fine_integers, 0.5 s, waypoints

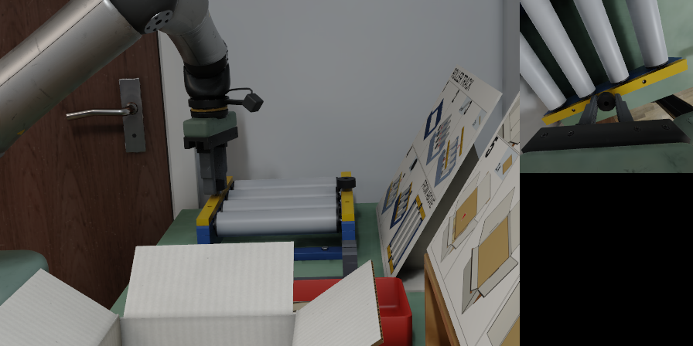R 379 359 90, 0 0 -100, -35 -94 0, 30. Camera 575 -984 400, -9 97 -21, 100 7 -6
37882,35890,8987,-30908,5526,-17,3014

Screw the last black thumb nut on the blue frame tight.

37899,35810,8896,-22654,21737,8,0
